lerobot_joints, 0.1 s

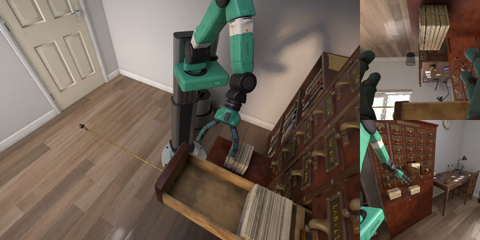R joints -3 30 120 -89 28 39, 583 -96 1091, 45 -46 -77, 71 70 0, 124, tips 18 -70 146, 18 70 147, -18 70 146, -18 -70 147. Torso joints 920. Camera 913 -352 1637, -66 21 -73, 27 96 3
{"j1.pos": -2.6, "j2.pos": 30.2, "j3.pos": 119.9, "j4.pos": -88.7, "j5.pos": 28.4, "j6.pos": 38.8, "grip.pos": 98, "thumb_x.pos": 18.4, "thumb_y.pos": -69.9, "thumb_z.pos": 146.4, "index_x.pos": 18.4, "index_y.pos": 70.0, "index_z.pos": 146.6, "middle_x.pos": -18.4, "middle_y.pos": 70.0, "middle_z.pos": 146.3, "ring_x.pos": -18.4, "ring_y.pos": -70.1, "ring_z.pos": 146.8, "t1.pos": 919.6}

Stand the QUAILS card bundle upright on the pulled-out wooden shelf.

{"done": true}
